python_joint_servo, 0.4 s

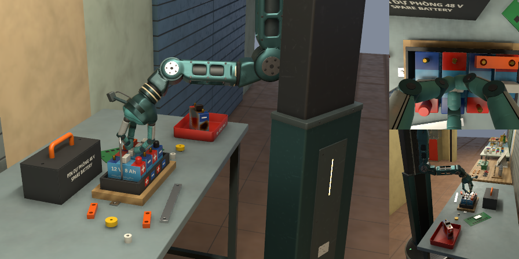R joints -50 -10 103 27 -49 121, 293 285 901, 28 15 -95, 6 -99 -13, 4, tips 0 -6 148, 5 3 150, -17 10 151. Torso joints 841. Base. Camera -842 1039 1450, 71 -62 -35, -66 -75 0
arm.servo_j([-0.870, -0.180, 1.796, 0.479, -0.857, 2.114])
arm.gripper.move(0.004)
arm.move_thumb(0.000, -0.006, 0.148)
arm.move_index(0.005, 0.003, 0.150)
arm.move_middle(-0.017, 0.010, 0.151)
torso.move(0.841)
base.move(0.000, 0.000, 0.000)

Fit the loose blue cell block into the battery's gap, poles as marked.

arm.servo_j([-0.874, -0.179, 1.779, 0.484, -0.840, 2.106])
arm.gripper.move(0.027)
arm.move_thumb(0.000, 0.015, 0.134)
arm.move_index(-0.026, -0.015, 0.120)
arm.move_middle(0.017, -0.010, 0.124)
